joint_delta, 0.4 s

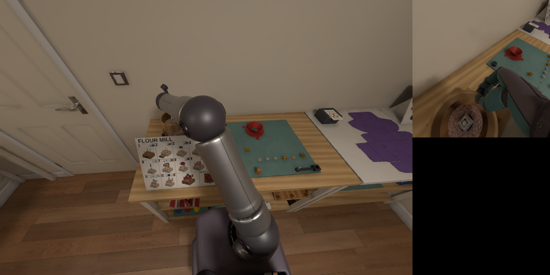R joints -37 41 -9 74 -36 53 127, 658 240 220, 36 26 -90, 39 -91 -11, 0, tips 15 38 124, 20 53 125, 5 53 125, -13 48 121, -27 51 109. Torso joints 727. Base. Camera 20 150 759, 65 -5 -76, -8 -100 0

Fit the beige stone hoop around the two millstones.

R511522509478514514479500t501526488i500485493m500492496r501498499l500501500 B500500500
